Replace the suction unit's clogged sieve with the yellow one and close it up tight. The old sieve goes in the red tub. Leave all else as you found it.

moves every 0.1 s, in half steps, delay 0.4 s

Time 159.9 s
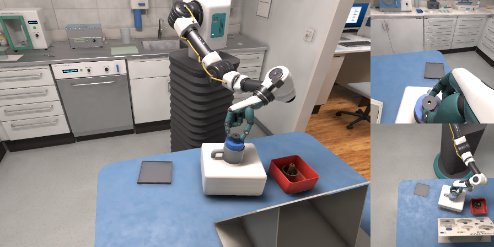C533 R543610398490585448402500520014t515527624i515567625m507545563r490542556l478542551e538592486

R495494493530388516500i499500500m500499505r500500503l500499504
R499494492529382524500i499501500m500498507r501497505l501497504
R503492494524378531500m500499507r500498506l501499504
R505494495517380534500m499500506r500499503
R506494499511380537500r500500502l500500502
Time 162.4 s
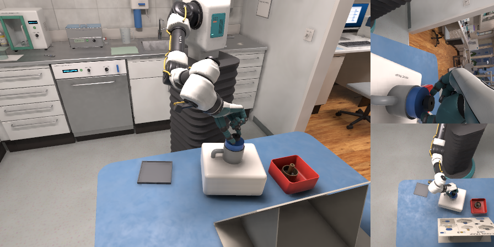C533 R542610397548584473550500587021t515522624i515573625m506544574r490540566l479539559e494583463

Ri500490500
hold
Rt500503500i500501500
Rt500501500i500498500
Rt500506499i501493498m500500498r500500499l500500499
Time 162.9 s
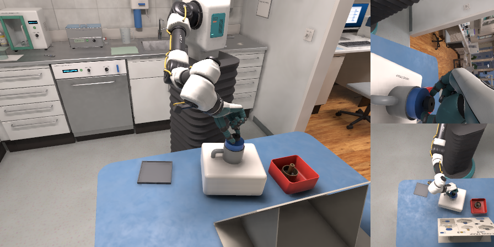C533 R542610398548584473549500587017t515524624i515569625m506544574r490540566l479539559e494583463

Rt501511497i502487496m500500497r500500497l500500497
Rt501513497i502485496m500500497
R501496504498510500500t501513497m500500497r500500497
R501496504498534500500m500500497r500500497l501501498
R503496508500560500500m500500497l501501498
R505496509502574502500m500500497r500500497l501501498
R509496507509588505500m500500497r500500497l500500498
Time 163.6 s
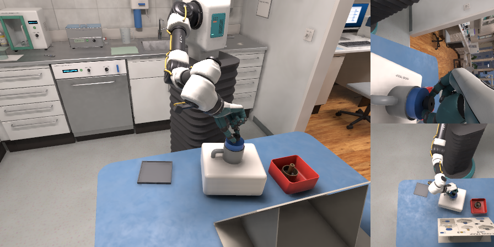C533 R542610398547584472551500586012t515527624i516565625m506544571r490540563l479540556e493584464

R511496505517602508500
R512494502525612507500m500500497r500501498l500500498
R512494498533618506500
R510494497536620499500
R505494495535620491500m500501498r499501499l500501499
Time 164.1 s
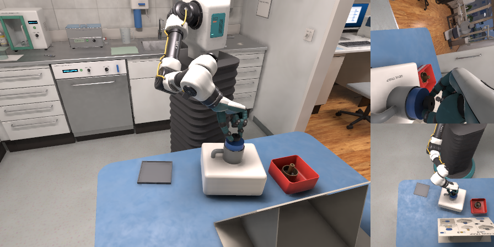C533 R542610398524586455588500547012t515528624i515566625m506544567r490540559l479541553e484595472

R503494496527598488500
R502494498519570489500
R500496500513548492500r500501499
R498496500509540493500
R500496502509540493500
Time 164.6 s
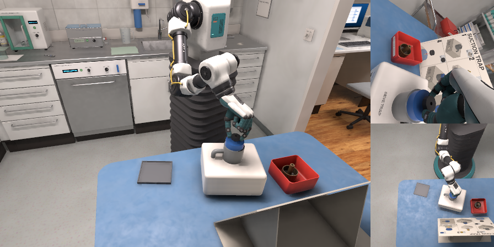C533 R543610397489597481585499447013t515527624i515565625m506545563r490541557l478541551e501603480

R498496502509542491500
R498496500510564483500
R496496501513592474500
R494496503510614466500
R495496505503620463500
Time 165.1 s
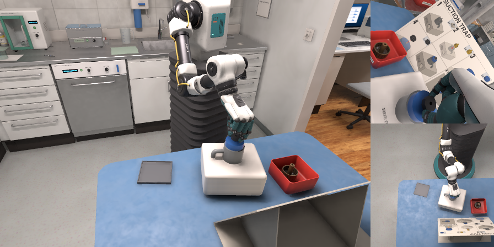C533 R543610397491599493562500422013t515527624i515565625m506545563r490542556l478542551e506603481

R495498509495620462500
R495498511487622463500t503513497r500501499
R498500512480622466500
R502500514474622471500
R506500513471618478500
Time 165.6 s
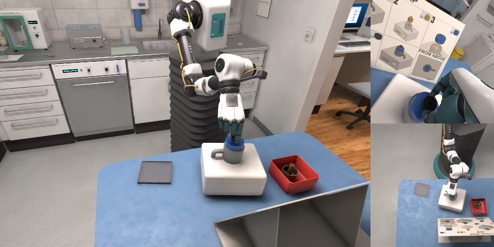C533 R542610397517598495474500403013t514527624i515565625m506545563r490542556l478542551e515606486

R507500511468614484500
R509500509473604491500
R511498505484592498500
R510498503494584499500
R508496501498564500500
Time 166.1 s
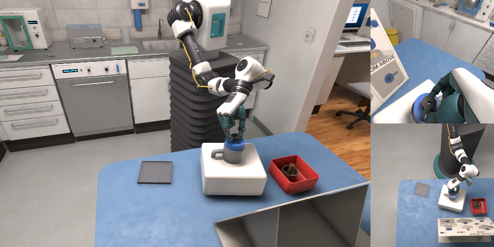C533 R542610398514588455405500470013t515527624i515565625m506545563r490543556l478542551e530604493

R504496501498532500500
hold
hold
hold
R500496502502496500500t502509498i501490498
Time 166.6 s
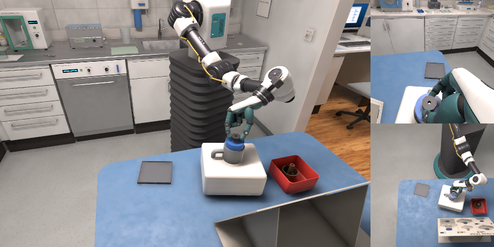C533 R543610398484584448404500529013t514527624i515565625m506545563r490543556l478542551e539589484

R500496502502490500500t500503499i500497499
R496498502502464498500t500499500i500501500
R494498503504436498500t500496500i500503500
R490496503508416501500t500494500i501505500m500500501r500500501
R492494499517404504500i500505500m500499505r500499502l500498504
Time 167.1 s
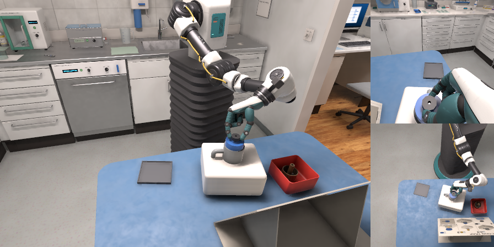C533 R543610398486584448404500527013t515527624i515566626m506545563r490543556l478542551e539590484

R493494495525396509500m500498507r500498506l500499503
R495494493528388516500t501500500i500501500m500498508r500499504l501498506
R499494492527382525500m500500506r500499506l501499504
R501494494524380531500r500499505l501499504
R504494498519380534500m500500502r500499504l500500502
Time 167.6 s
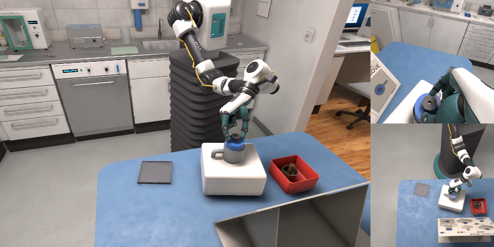C533 R542610398518590460409501460021t514521624i515572626m506544567r490542558l478540554e528604492

R506494499511380537500m500500501r500500502l500500502
R508494501503380538500m500500501r500500501l500500501
R508494503495380539500
R507496507489380536500
R505498509480380533500
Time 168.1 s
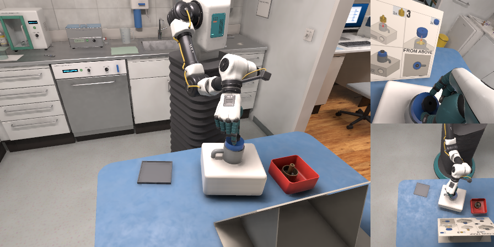C533 R542610397514599498484500401021t515522624i515572626m507543574r490540565l479539559e514605485

R503498510476380529500
R501500510469380524500
R497500510466380517500
R493502511465382509500
R491500509464382501500
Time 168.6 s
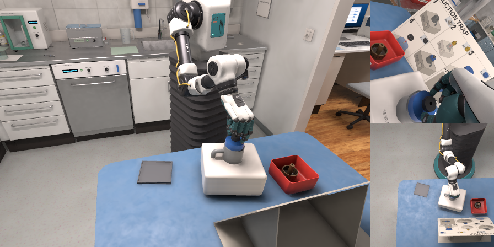C533 R543610397488598486575500434021t515522624i515572626m507543574r490540566l479539560e504603481

R489500507467384494500
R488500504472388489500
R490500499485400490500
R492500497495412495500
R496496497500420498500
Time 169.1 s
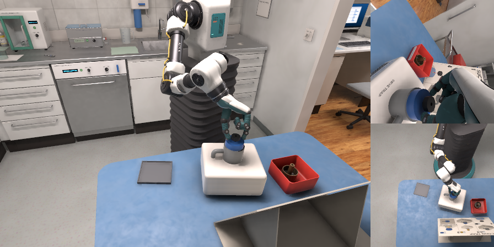C533 R543610398508589456598500519021t515522624i515572626m507543574r490540566l479539560e489601477

R500496500500442500500
R501496504500472500500
R499496506
hold
hold
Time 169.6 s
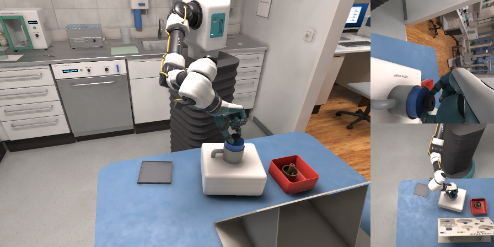C533 R542610397546583470554500584021t515522624i515572626m507543574r490540566l479539560e492585464

hold
Rt500502500i500497500
Rt500504500i500494500
Rt500504500
Rt500504500i500494499
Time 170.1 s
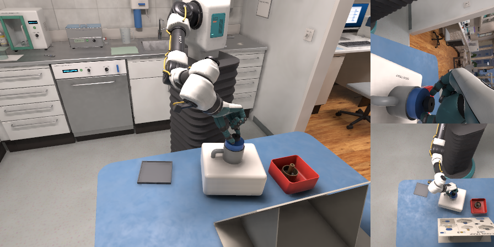C533 R542610398547584472551500586021t515522624i515572626m507543574r490540566l479539560e493584464

Rt500499500i500498499
Rt500505499i500493498m500500499r500500499l500500499
Rt501511497i502488497m500500497r500500497l501500497
Rt501514496i502485496
Rt501513497m500500497r500500497l501501497
R501496504500520500500m500500497r500500497l501500497
R503496506500548502500m500500497l500500498
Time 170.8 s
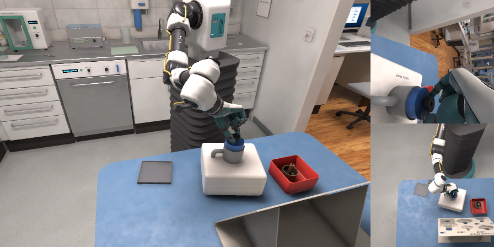C533 R542610398547584472551500586014t515526624i515566625m507544573r490540565l479539558e493584464

R503496510500572500500m500500497r500500497l500500498
R507496509504586503500m500500497r500500497l500500498
R511496505513598506500
R514494500523608509500m500500497r500501498l500501498
R512494498531616506500
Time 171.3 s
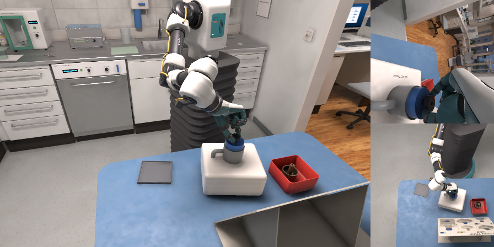C533 R542610398537584461572500569013t515527624i515566625m507544568r490540560l479539554e486591469

R509494495536620499500
R507494493537622493500m500501498r499501499l500501499
R503494494531608490500
R502494498521578489500
R500496500513554490500t503513497r500502499l500501500
